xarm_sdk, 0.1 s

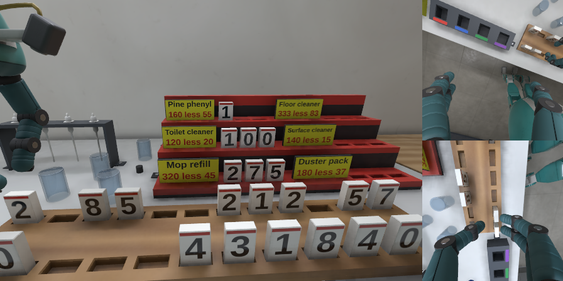R 426 99 134, -5 1 -100, -95 31 5, 25, tips 0 -22 145, 12 20 146, -12 21 147. L 361 320 295, 0 0 -100, 0 -100 0, 126, tips 0 75 145, 12 -74 147, -12 -74 147. Base. Head -21 18. Camera 195 -33 216, 89 -34 -31, -36 -93 0
right.set_servo_cartesian([426.4, 98.6, 134.0, 177.2, -0.3, -107.8])
right.set_gripper_position(172)
right.move_thumb(0.0, -21.9, 145.0)
right.move_index(11.5, 20.4, 146.5)
right.move_middle(-11.5, 20.9, 146.6)
left.set_servo_cartesian([361.1, 320.2, 295.1, -179.8, -0.3, 0.0])
left.set_gripper_position(850)
left.move_thumb(0.0, 75.1, 145.4)
left.move_index(11.5, -74.1, 146.5)
left.move_middle(-11.5, -74.1, 146.5)
base.move(0.0, 0.0, 0.0)
head.move(-21.0, 18.0)

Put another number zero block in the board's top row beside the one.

right.set_servo_cartesian([417.6, 113.0, 98.8, 177.3, -0.2, -107.9])
right.move_thumb(0.0, -22.3, 145.3)
right.move_index(11.5, 20.5, 146.2)
right.move_middle(-11.5, 21.1, 146.0)
left.set_servo_cartesian([361.2, 320.1, 295.1, -179.9, -0.3, 0.0])
base.move(-0.2, 0.1, 0.0)
